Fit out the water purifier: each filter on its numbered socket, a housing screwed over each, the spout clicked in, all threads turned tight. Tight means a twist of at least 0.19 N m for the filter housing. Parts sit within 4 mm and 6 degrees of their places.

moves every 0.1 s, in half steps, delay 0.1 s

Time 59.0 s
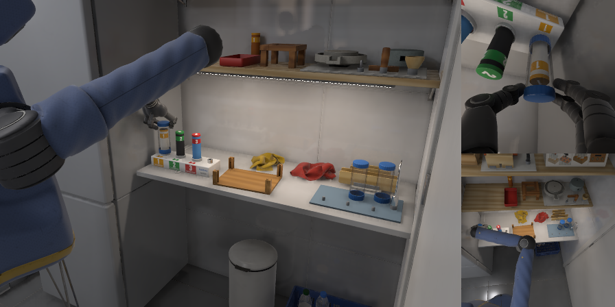C520 R422613665514572568403497523049t500465676i515537678m485535678e477515528

R498498500502496500500t500498500i500502500m500502500e507502495
R500498498504488499500t500498500i500503500m500503500e522504483
R499498496506476499500t500497500i500504500m500504500
R501498496510462499500t500495500i500505500m500505500
R501498494514448500500i500502500e581534437
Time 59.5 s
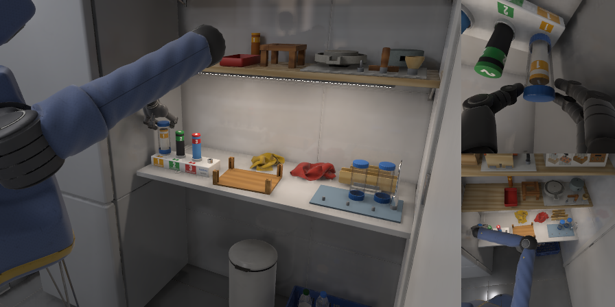C520 R421613665506570571401498511057t500461676i515541678m485539678e485516522

R505498491518440502500
R508496487520434501500i500499500e585556427
R514496484519434504500e572556434
R520496481515436504500e554550451
R522498485508438503500e533538472
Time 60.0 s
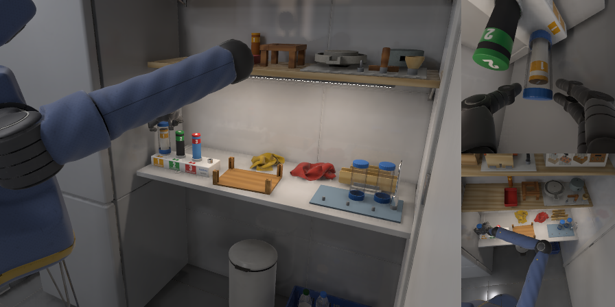C520 R423613662464558573410499456063t500457676i515542678m485542678e503527506

R523498491502442504500e510528497
R518498498500454502500
R514498500500468500500
R506496499500482500500
hold
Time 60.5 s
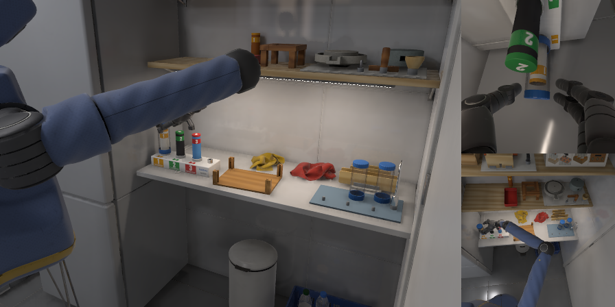C520 R428613660437556553435500424063t500457676i515542678m485542678e503530507

hold
R498498500
hold
hold
R496500501
hold
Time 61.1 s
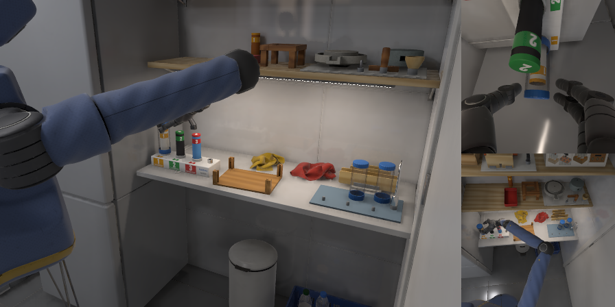C520 R429613660436556553436500423063t500457676i515542678m485542678e503530507

hold
hold
R508498513
R513498525
R493500525
R467500522
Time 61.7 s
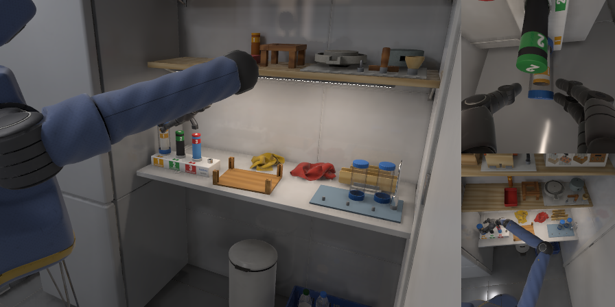C520 R431613663436556552436500423063t500457676i515542678m485544678e502531509

R455498526m500497500
R460500531m500495500
R466500537m500495500e472506534
R468500534i500494500
R462500499i500492500m500499500
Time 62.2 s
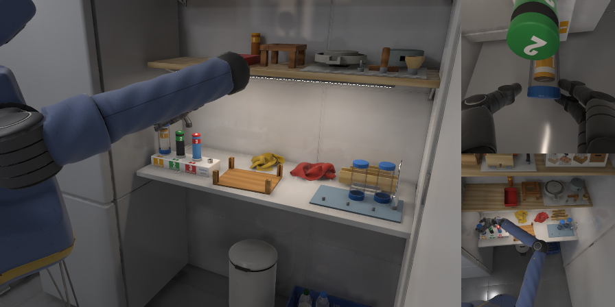C520 R421613670436556552437499423065t500457676i515548678m485541678e495532518

R459500461t500500501i500492500m500501500
R493496459i500498500
R527498474i500501500
R538500479
R535500471
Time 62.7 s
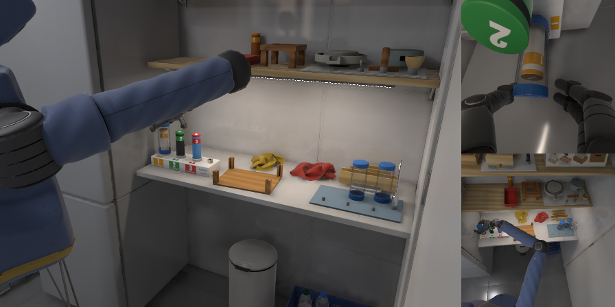C520 R420613665436556553436500423065t500454677i515541678m485542678e500531512

R525500460t500504499e524494467
R523498459t500505499
R530498496t500506499
R535498538
R506502546t500501500
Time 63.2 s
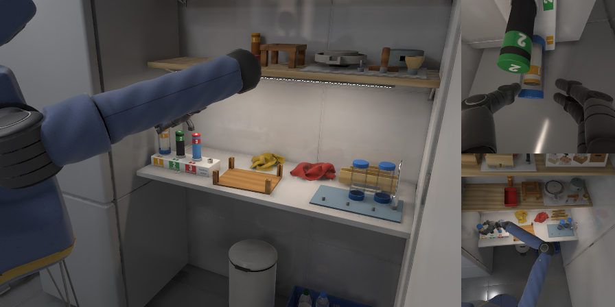C520 R429613659436556553436500423061t500458676i515542678m485542678e503531508

R474500532t500498500
R459498525
R459498529m500495500
R464498537m500495500e470506536
R468500534i500495500
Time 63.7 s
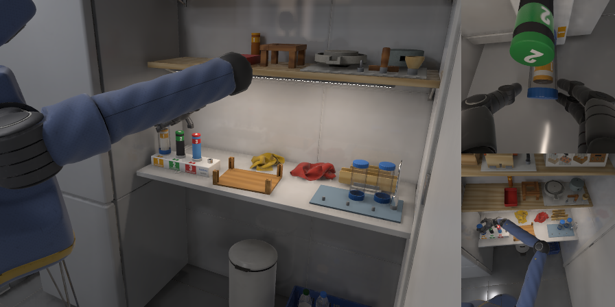C520 R422613668436556552437499422065t500457676i515547678m485543678e496532516

R462500501i500493500m500499500
R459500463i500493499
R490496457i500498500m500501500
R527496472
R540498479i500501500
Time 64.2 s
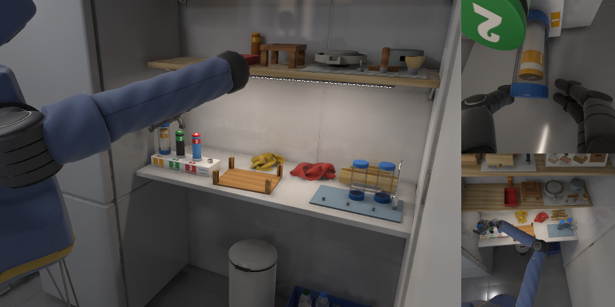C520 R417613665436556553436500423065t500454677i515541678m485541678e499531513

R537500473t500504500i500501500e521498473
R525500460t500505500
R521498459
R530496496t500506499
R535498540
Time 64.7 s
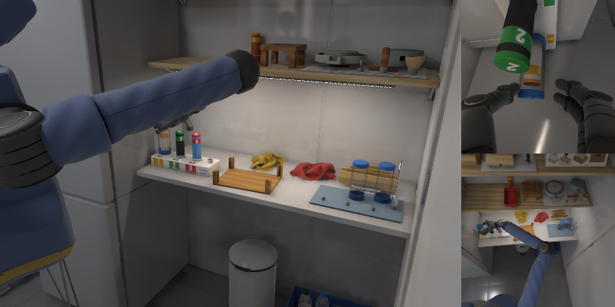C520 R426613657436556553436500423063t500456677i515542678m485542678e504530506

R506502548t500501500
R472502532t500498500
R459498525e478504529
R461498529m500495500e474506534
R466498537m500495500e472512536
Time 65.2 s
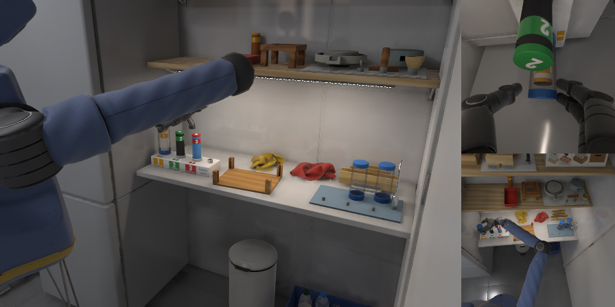C520 R425613666436556552437499422066t500457676i515545678m485545678e498532514

R466500535i500495500e472510534
R462500499i500493500m500499500
R459498463i500493500
R491496459i500498500m500501500
R527498472
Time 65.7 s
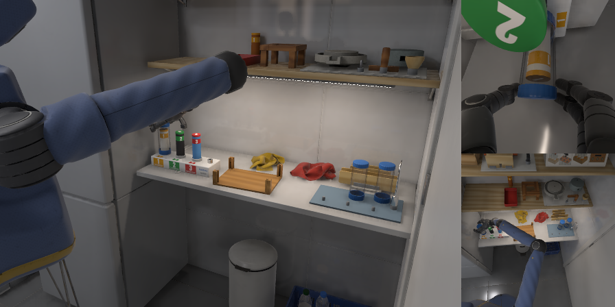C520 R415614667436556553436500423063t500456676i515541678m485541678e497531515

R540500479t500502500i500501500
R537500473t500504500
R525500460t500505500
R516498456
R506498471t500506500e514496480
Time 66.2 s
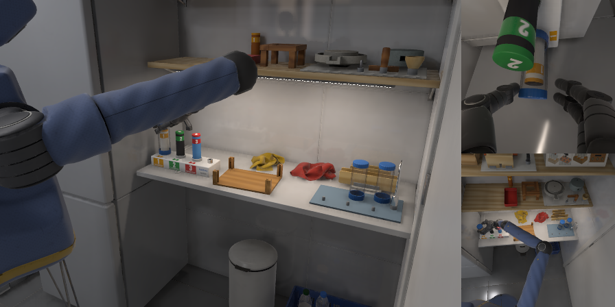C520 R425614659436556553436500423065t500453677i515541678m485542678e504531506

R501498490
Rt500504500
Rt500504499
R499498504
R515498526
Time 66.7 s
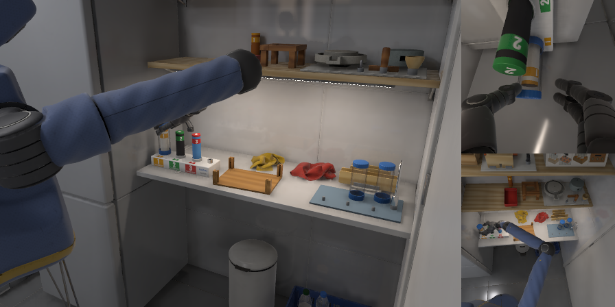C520 R426614656436556553436500423061t500458677i515541678m485542678e504530505

R530498549
R508498545t500498500
R474498530
R457498526t500497501m500497500
R461500529m500495500e474508534
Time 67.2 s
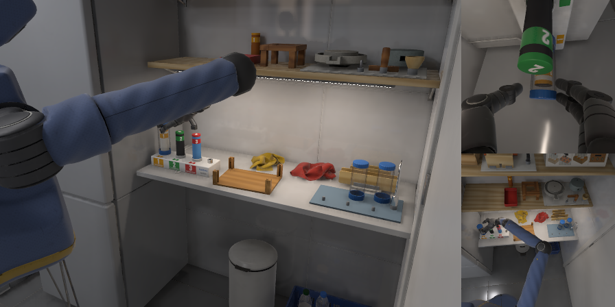C520 R426614665436556552437499422063t500458676i515542678m485546678e499533513

R466500537t500499500m500495499e472508534
R468500534m500497500e474510532
R462500499i500493499m500499500e493504509
R461498461i500493499m500501500e516496482
R490496457i500498499e523496473
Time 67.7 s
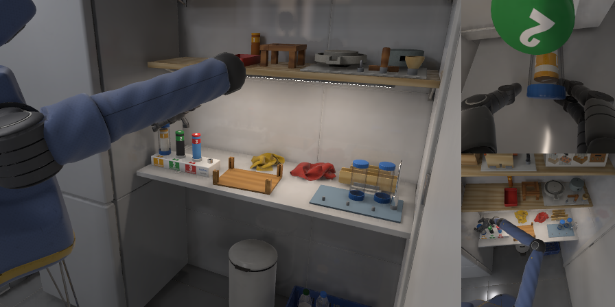C520 R417614669436556552437499423062t500457676i515542678m485541678e496532516

R527498474
R540500479i500501500
R537500471t500504500
R525500460
R521498461t500505499
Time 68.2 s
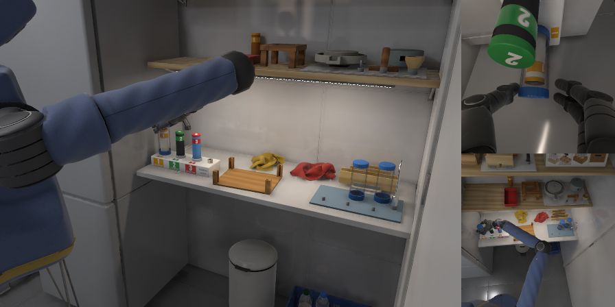C520 R424614661436556553436500423066t500453677i515541678m485542678e503531508

R528498498t500506499
R535498538t500506499e485512524
R506502546t500501500e476512535
R474500532t500498500e478510531
R459498525e478512531
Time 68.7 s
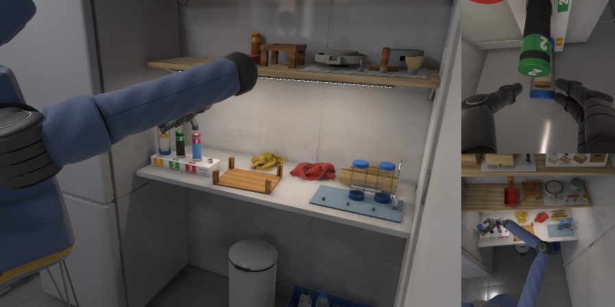C520 R428614664436556552437499422062t500459676i515541678m485546678e500532511

R461498529m500495500e476510531
R464498537m500495500e472512536
R468498534i500495500e474512534
R462498501i500493500m500499500e493504509
R459498463t500500501i500493500m500501500e514494482
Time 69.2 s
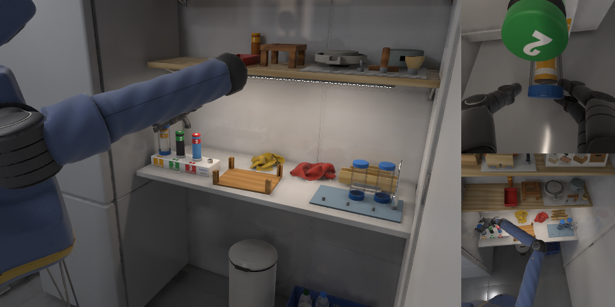C520 R419614671436556552437499423063t500457676i515545678m485541678e495533518

R488496457i500498500
R527496472
R540500479i500501500
R537500473t500504499
R525500460t500505499i500501500
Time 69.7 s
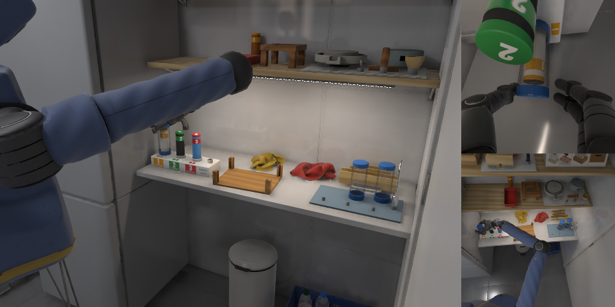C520 R422614663436556553436500423065t500454677i515541678m485542678e501532510

R521498459
R530498496t500506499e505502493
R535500538t500505499
R506500546t500501500
R474500532t500498500
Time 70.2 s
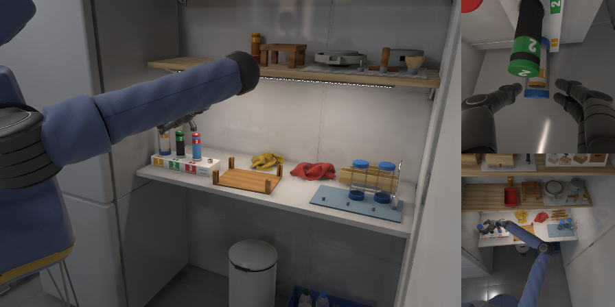C520 R430615662436556552436500423060t500459676i515541678m485542678e501532510

R459498525
R459498529m500495500
R464498537m500495500
R468498534i500495500
R462498501m500499500e491498509
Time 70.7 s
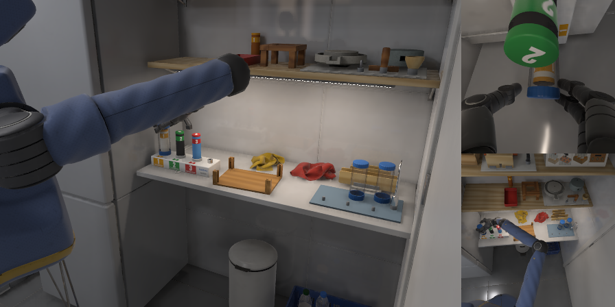C520 R421615670436556552437499422065t500457676i515547678m485542678e495534518

R459498463i500493499
R491496459i500498499m500501500
R527498474i500501500
R537500491t500502500
R531500502t500501500i500496500m500496500
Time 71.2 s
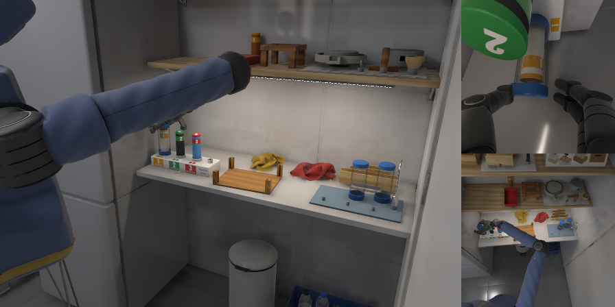C520 R419615665436556553436500423065t500454677i515541678m485542678e499532513

R515498504t500499500i500495500m500495500
Rm500495500
R496498501500502500500t500499500i500501500m500495500
R496498501500504500500i500501500m500495500
R496500499500516500500t500504500i500497500m500498500
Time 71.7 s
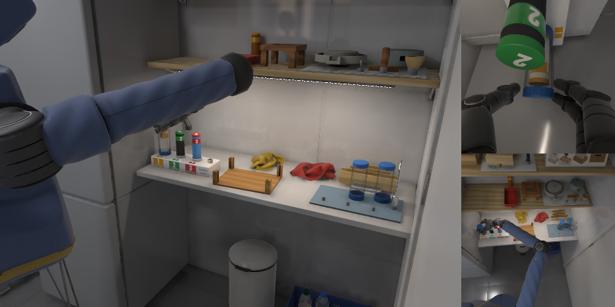C520 R423615665436556553436500423061t500454676i515539678m485536678e500533512

R496500499500530500500t500518497i500486497m500489497e512498484
R494498497500546500500t500532491i500475493m500478493
R492498497500560500500t500538486i500468490m500470490
R490498497500566500500m500470490e494488503
R490496497500568498500t500538485i500466489m500467489
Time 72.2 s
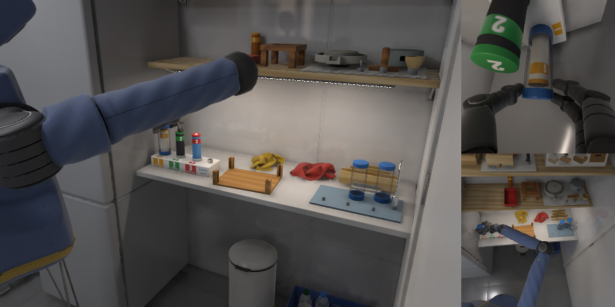C520 R422615665461556573411499454049t500463675i515536677m485533677e502530509

R492496499500558498500i500466490
R494496499500546500500
R498496498500528500500i500469491m500470490
Ri500470492m500472491
R503496496
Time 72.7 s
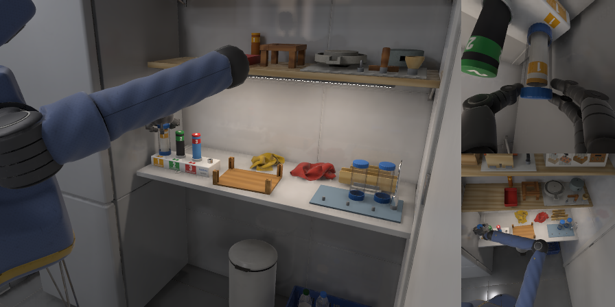C520 R421615665490557582401499489048t500461676i515533676m485529676e497528514

Ri500472493m500474492
Rt500530490i500479495m500480494
R503496496500510500500t500511498i500492499m500493499
R503496496500512500500t500499500i500500501m500501500
Rt500498500i500502500m500502500
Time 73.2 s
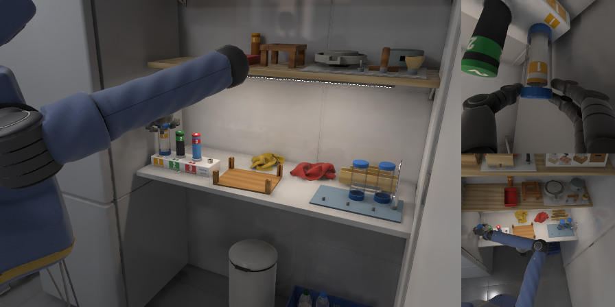C520 R421615665491557582401499490051t500460677i515534677m485532677e496527514

R501496496t500497500i500502500m500502500
R504488483500506500500t500496499i500502499m500501499
R512478466500506500500t500495500i500506500m500509500e515482476
R529468444500506500500t500497500i500507501m500510500e527470456
R545464428498508500500m500509500e538468437
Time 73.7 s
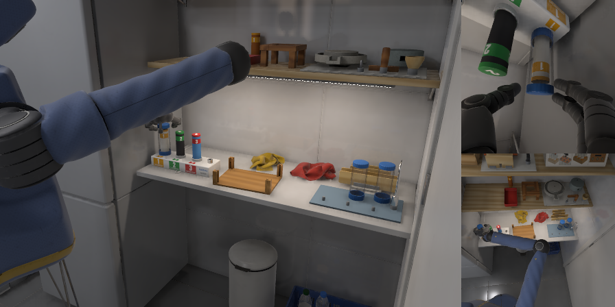C520 R425611657496556583400499496064t500455676i515541677m485542678e499523509

R561466422496510501500m500503500e541470428
R567474427496512501500t500497500i500504500m500502500e539478430
R574480432496514501500i500503500e539480428
R580484435496514501500e537482427
R583486439496514501500e533484427
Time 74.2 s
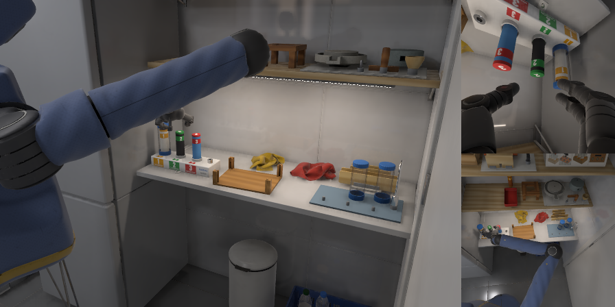C520 R445604637505558581400498507072t500452676i515546678m485546678e510515489

R585488439496514501500e531486427
R585490441496516501500e529490428
R586490445496516501500e527494430
R588492446496516501500e525496430
R590494446494516501500e524498432
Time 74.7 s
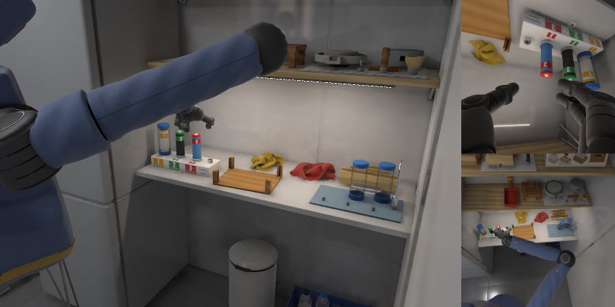C520 R470601621516560578402497521072t500452676i515546678m485546678e517512469

R590496448494516501500e522500433
R590494450496516501500e520502435
R591496452496516501500e518504435
R591496454496516501500e515506442
R593498456496516501500e514508440
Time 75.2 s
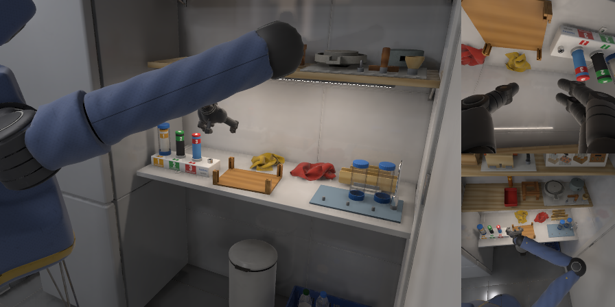C520 R496601607526564573407497536072t500452676i515546678m485546678e522512451

R593498456498516500500e513508442
R591500456498514500500e511510446
R593500458496514501500e511510446
R595502457496516501500e510512452
R593502458496516501500e509514457
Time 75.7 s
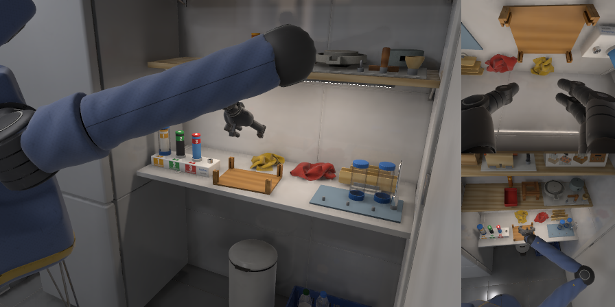C520 R524602594535566567412497548072t500452676i515546678m485546678e525514436

R594500460496514501500e507514459
R596502459498514498500e507516459
R594504462498514498500e506514465
R594504462496514501500e506516471
R596504463496514501500e505514475
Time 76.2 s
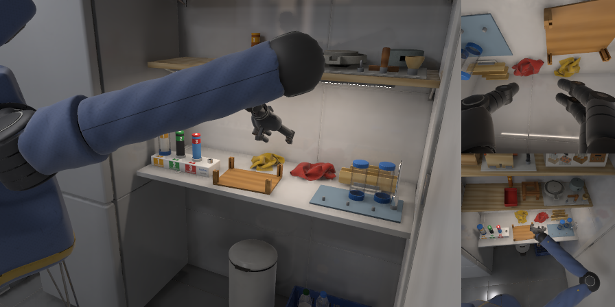C520 R551604583542568560419498559072t500452676i515546678m485546678e527517425

R596506463498514500500e505516477
R596506463498512500500e505520479
R598508463498512500500e506520483
R598510465498512498500e504518487
R596510465498512498500e505520493
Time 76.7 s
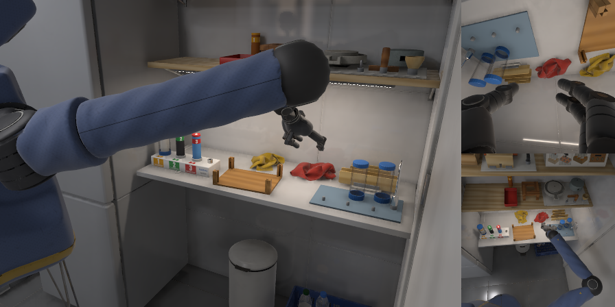C520 R579607572548570553427499568072t500452676i515546678m485546678e527520420

R597512467498510500500e505522495
R595512468498508500500e506522499
R597514469498508498500e506524503
R593514472500506498500e507524507
R574514478500504498500
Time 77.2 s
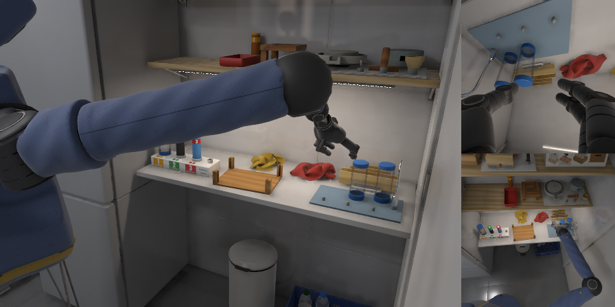C520 R606612563551571548432500573072t500452676i515546678m485546678e529525419

R551510485
R523502493
hold
hold
hold
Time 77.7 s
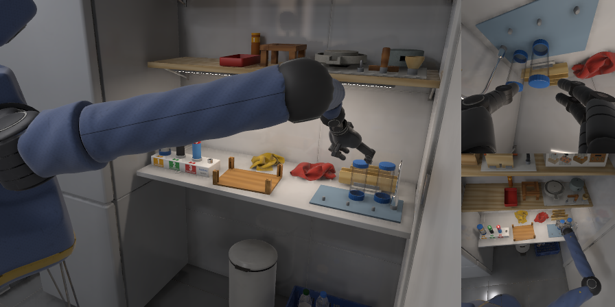C520 R613614561552571548432500574072t500452676i515546678m485546678e529527420

hold
hold
R498496500
hold
R496494501
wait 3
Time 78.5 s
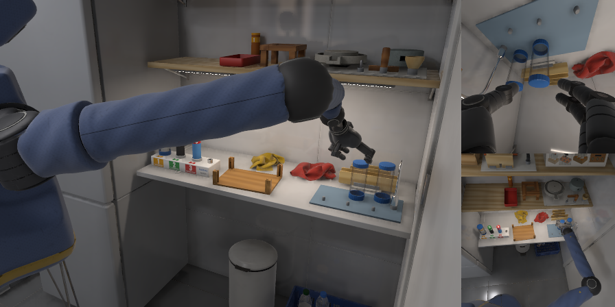C520 R614614561552570548432500574072t500452676i515546678m485546678e529527420

R510516515500502500500
R522534527
R526542533500498500500
R528536529500496500500
R521528522e503524538
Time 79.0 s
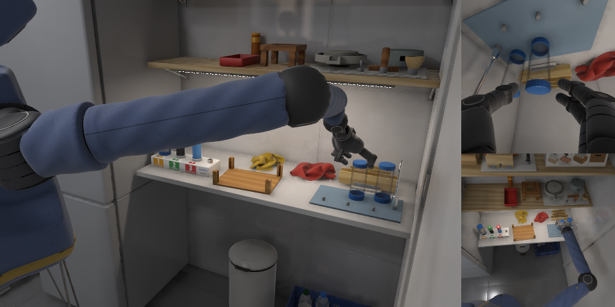C520 R620623567551571548432500573072t500452676i515546678m485546678e530533429

R514518516502498500500t500504500i500496500m500496500e502516530
R507506509t500512500i500488500m500488500e502516518
Rt500512500
R498498500500502498500t500507500i500494500m500494500
Rt500509498i500493499m500493499
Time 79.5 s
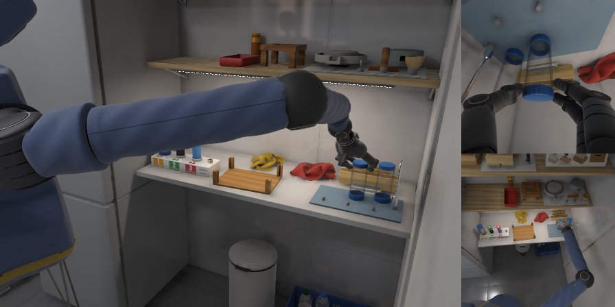C520 R622626570551571549431500573053t500462677i515538678m485536678e531534432

R496496501500502500500t500524493i500482496m500483496
Rt500538485i500470491m500472491
R496496501500502500500t500538484i500468490m500471491
Rt500539484i500465489m500469490
R498496500500502498500i500466489
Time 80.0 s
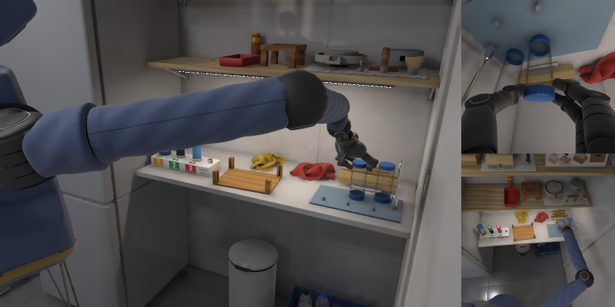C520 R622626570552571548432499574048t500465675i515537678m485535677e531534432

R498494500t500537485
R496480501500502500500m500470491
R496464501
R496450499
R496446499t500536486i500467490
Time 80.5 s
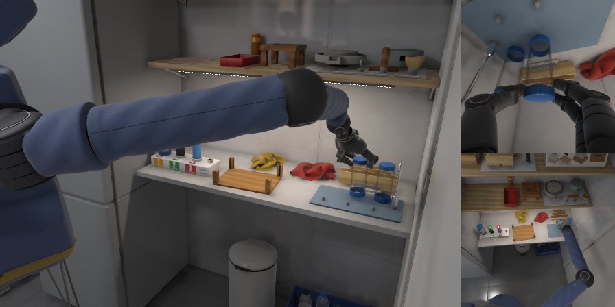C520 R622620570553571547433500575048t500465675i515537678m485534677e530532432

R496464501
R498486500
hold
hold
hold
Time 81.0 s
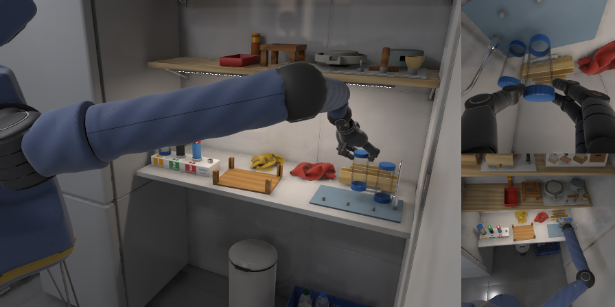C520 R622616570553571547433500575048t500465675i515537678m485534677e530530432

hold
R496494501
R496492501t500535487i500468490m500471491
hold
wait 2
R471480508e497486506
